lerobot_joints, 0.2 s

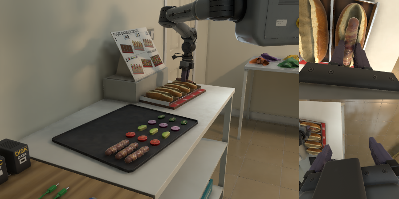R joints 160 26 -127 113 -68 56 -164, 392 -158 523, 0 0 -100, -50 -87 0, 94. L joints 82 25 -107 77 -68 -7 1, 548 176 75, 7 6 -100, 62 -78 0, 26. Torso joints 637. Base. Camera -1075 874 529, 91 -26 -32, -28 -96 0
{"right_j1.pos": 160.1, "right_j2.pos": 26.2, "right_j3.pos": -127.2, "right_j4.pos": 112.6, "right_j5.pos": -68.3, "right_j6.pos": 55.7, "right_j7.pos": -163.7, "right_grip.pos": 100, "left_j1.pos": 82.2, "left_j2.pos": 24.6, "left_j3.pos": -107.5, "left_j4.pos": 76.9, "left_j5.pos": -68.5, "left_j6.pos": -7.4, "left_j7.pos": 1.3, "left_grip.pos": 28, "t1.pos": 637.0, "forward.pos": 0.0, "left.pos": 0.0, "turn_left.pos": 0.0}

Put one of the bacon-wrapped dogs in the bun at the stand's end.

{"right_j1.pos": 160.1, "right_j2.pos": 26.2, "right_j3.pos": -127.2, "right_j4.pos": 112.6, "right_j5.pos": -68.3, "right_j6.pos": 55.8, "right_j7.pos": -163.7, "right_grip.pos": 100, "left_j1.pos": 82.1, "left_j2.pos": 24.8, "left_j3.pos": -107.5, "left_j4.pos": 77.0, "left_j5.pos": -68.3, "left_j6.pos": -7.4, "left_j7.pos": 1.3, "left_grip.pos": 39, "t1.pos": 636.8, "forward.pos": 0.0, "left.pos": -0.1, "turn_left.pos": 0.0}
